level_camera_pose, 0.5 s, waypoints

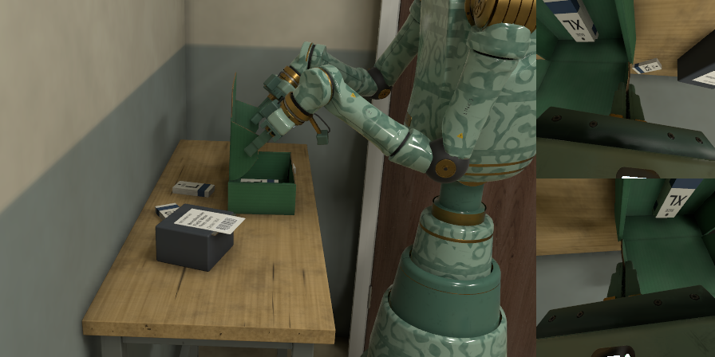R -21 381 1464, -67 72 -20, 29 1 -96, 2. L -22 386 1224, -66 72 21, -31 -2 -95, 2. Base. Camera 542, 1 35 94, 100 -3 0
R495595616433572480529501404002 L494596556434572521469498405002 B500500500

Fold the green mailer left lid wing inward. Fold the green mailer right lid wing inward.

R501602610411545506492498400003 L501603561411545495506501400003
